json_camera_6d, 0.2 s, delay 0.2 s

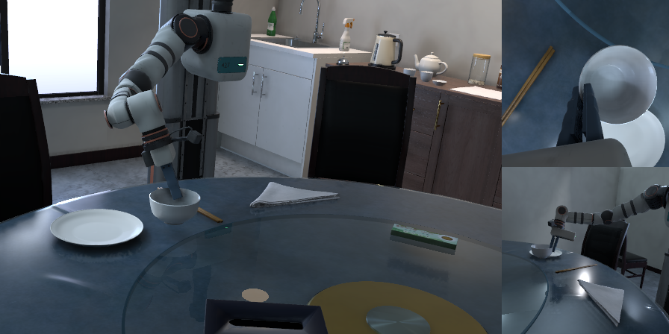R -171 60 1401, 32 94 15, 7 13 -99, 5. Camera 576, 9 -95 -30
{"arm": {"position": [-0.171, 0.060, 1.401], "rotation": [0.946, -0.324, 0.025, 0.072, 0.134, -0.988], "gripper": 0.005}}

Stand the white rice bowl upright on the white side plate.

{"arm": {"position": [-0.234, 0.040, 1.375], "rotation": [0.935, -0.235, -0.266, -0.252, 0.088, -0.964], "gripper": 0.000}}
